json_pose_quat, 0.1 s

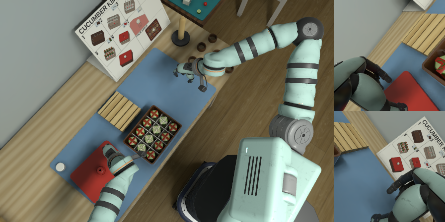R 515 -241 161, 0 0 -100, 98 18 0, 28, tips 13 11 104, 13 67 105, 6 37 62. L 547 161 107, 2 2 -100, -100 8 -2, 28, tips 13 -11 104, 12 -68 105, 6 -37 62. Base. Camera 300 165 1105, 18 -26 -95, -80 -60 1
{"right": {"position": [0.515, -0.241, 0.161], "rotation": [0.002, 0.641, 0.767, 0.002], "gripper": 0.028, "thumb": [0.013, 0.011, 0.104], "index": [0.013, 0.067, 0.105], "middle": [0.006, 0.037, 0.062]}, "left": {"position": [0.547, 0.161, 0.107], "rotation": [0.015, -0.679, 0.734, -0.001], "gripper": 0.028, "thumb": [0.013, -0.011, 0.104], "index": [0.012, -0.068, 0.105], "middle": [0.006, -0.037, 0.062]}, "base": [0.000, 0.000, 0.000]}

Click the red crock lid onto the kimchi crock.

{"right": {"thumb": [0.013, 0.010, 0.104], "middle": [0.006, 0.037, 0.061]}, "left": {"position": [0.554, 0.201, 0.105], "rotation": [0.006, -0.549, 0.836, 0.002], "thumb": [0.013, -0.012, 0.104], "index": [0.012, -0.067, 0.105]}}
